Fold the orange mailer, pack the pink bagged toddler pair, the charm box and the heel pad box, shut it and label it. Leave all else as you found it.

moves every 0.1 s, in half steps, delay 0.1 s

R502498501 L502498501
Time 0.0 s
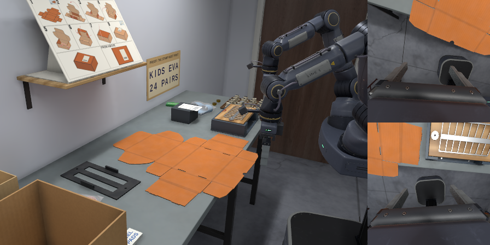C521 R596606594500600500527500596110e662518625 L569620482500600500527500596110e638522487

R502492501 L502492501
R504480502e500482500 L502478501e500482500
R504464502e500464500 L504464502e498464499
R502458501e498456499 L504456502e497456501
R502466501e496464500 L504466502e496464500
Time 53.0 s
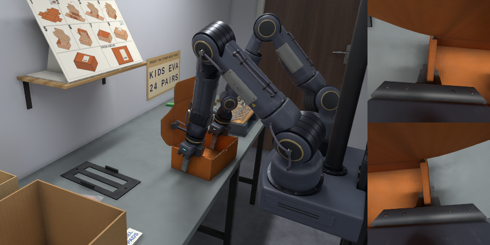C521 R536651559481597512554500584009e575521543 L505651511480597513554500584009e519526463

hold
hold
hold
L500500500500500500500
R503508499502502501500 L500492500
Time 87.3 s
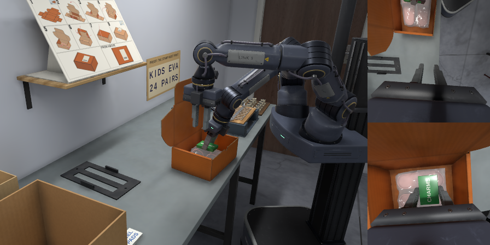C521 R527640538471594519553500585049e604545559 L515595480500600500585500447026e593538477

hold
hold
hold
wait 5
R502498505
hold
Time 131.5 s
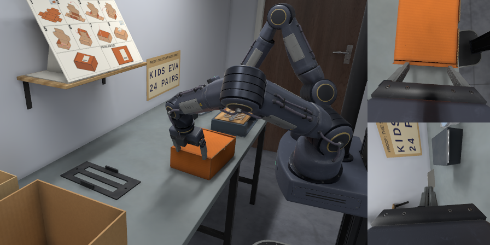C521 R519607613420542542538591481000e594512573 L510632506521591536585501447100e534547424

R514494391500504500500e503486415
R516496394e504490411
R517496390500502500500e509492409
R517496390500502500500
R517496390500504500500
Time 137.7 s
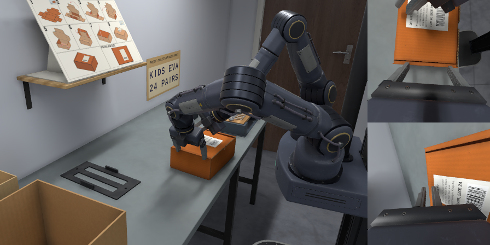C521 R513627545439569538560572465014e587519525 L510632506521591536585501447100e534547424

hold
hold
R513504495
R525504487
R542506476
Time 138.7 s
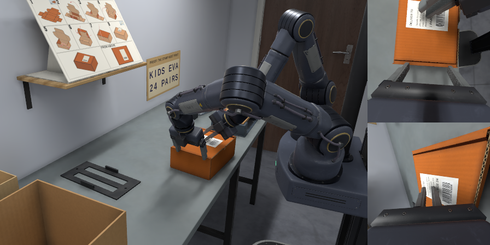C521 R525629538438569538559573465013e593517521 L510632506522591536585501447100e534547424

R547506474
R536506480
R523504490
R512504496
hold
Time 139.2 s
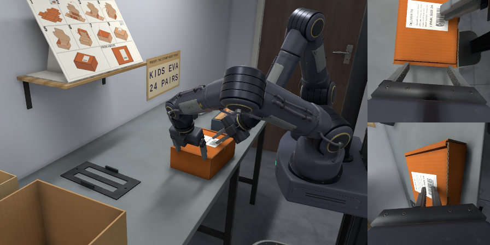C521 R534629532438569538559573465013e598516516 L510632506522591536585501447100e533547424

hold
R510488497498500495500 L502510501
R514470497497500492537 L499498497
R523444503495500491500 L497472492497498501500
R533430514492500488500 L496448483497498501500
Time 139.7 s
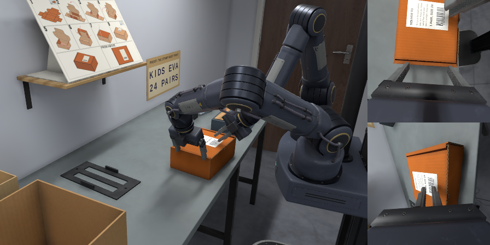C521 R536625532441572537562570464014e601513520 L509631505521591535585500447100e534547424

R547436532492500488500 L497442466495498502500
R552448552494500489500 L496450451494498504500e534470475
R554454559494500489500 L497458440494500504500
R555456561494500489500 L497462434492500503500
R555458561494500489500 L498466436492500503500
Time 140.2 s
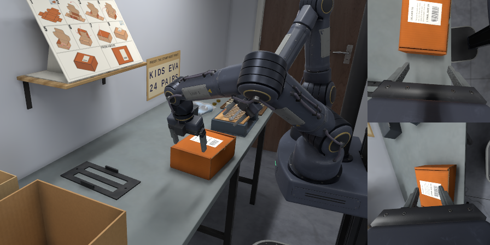C521 R549609543449580531569560459050e617501548 L508618493518593531586500449100e542538418

R554460559495500491500 L497468440492500503500
R542470545497500492500 L498476458495500502500
R528480531498500495500 L500484474497500503500
R513490516499502497500 L501494487
R505496504
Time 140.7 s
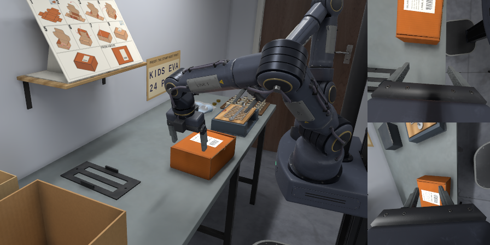C521 R560601555454585527573553457050e637501572 L507611481516595527586500449100e551531414

hold
hold
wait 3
R504500500
hold
hold
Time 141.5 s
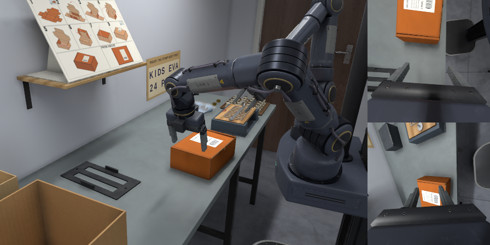C521 R560601555455585528573553456050e637501572 L507611481516595527586500449100e551531414

R502498501
hold
hold
hold
hold
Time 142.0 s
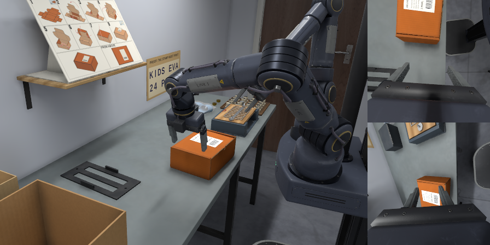C521 R560600555455585528573553456050e637501572 L507611481516595527586500449100e551531414

hold
hold
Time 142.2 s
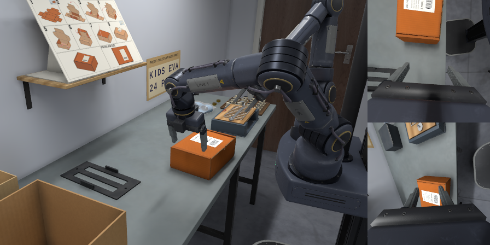C521 R560600555455585528573553456050e637501572 L507611481516595527586500449100e551531414

hold
R502500501
done
